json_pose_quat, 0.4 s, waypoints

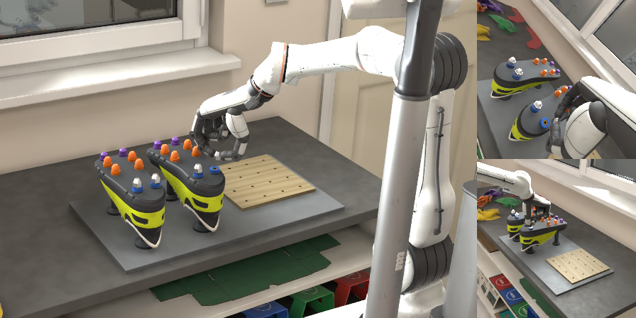R 588 147 185, 4 2 -100, 82 57 4, 3, tips 24 48 154, 26 83 156, 9 62 94, -14 59 84, -30 57 76. Base. Camera -889 861 981, 80 -41 -44, -44 -89 4
{"arm": {"position": [0.588, 0.147, 0.185], "rotation": [0.015, 0.463, 0.886, 0.017], "gripper": 0.003, "thumb": [0.024, 0.048, 0.154], "index": [0.026, 0.083, 0.156], "middle": [0.009, 0.062, 0.094], "ring": [-0.014, 0.059, 0.084], "little": [-0.030, 0.057, 0.076]}, "base": [0.000, 0.000, 0.000]}

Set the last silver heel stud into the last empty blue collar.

{"arm": {"position": [0.585, 0.150, 0.186], "rotation": [0.010, 0.462, 0.887, 0.018], "gripper": 0.000, "thumb": [0.025, 0.050, 0.154], "index": [0.026, 0.080, 0.155], "ring": [-0.014, 0.059, 0.083]}}
